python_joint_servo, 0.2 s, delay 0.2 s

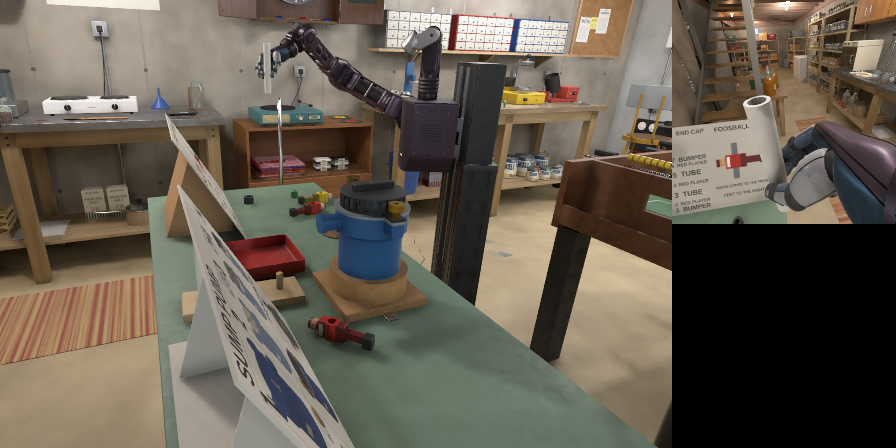R joints 114 32 -74 83 90 -69 78, 562 -6 1171, 5 68 -73, 100 -8 0, 15, tips 13 24 105, 21 50 106, 5 52 105, -9 35 47, -18 35 43. Torso joints 526. Base. Camera 342 1438 1245, -1 -93 -37, -100 0 3
arm.servo_j([1.988, 0.556, -1.286, 1.456, 1.576, -1.209, 1.354])
arm.gripper.move(0.015)
arm.move_thumb(0.013, 0.024, 0.105)
arm.move_index(0.021, 0.050, 0.106)
arm.move_middle(0.005, 0.052, 0.105)
arm.move_ring(-0.009, 0.035, 0.047)
arm.move_little(-0.018, 0.035, 0.043)
torso.move(0.526)
base.move(0.000, 0.000, 0.000)

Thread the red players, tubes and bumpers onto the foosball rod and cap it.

arm.servo_j([1.989, 0.551, -1.288, 1.453, 1.574, -1.210, 1.355])
arm.gripper.move(0.000)
arm.move_thumb(0.015, 0.037, 0.101)
arm.move_index(0.019, 0.043, 0.103)
arm.move_middle(0.005, 0.047, 0.103)
arm.move_ring(-0.008, 0.035, 0.048)
base.move(-0.012, -0.051, -0.170)
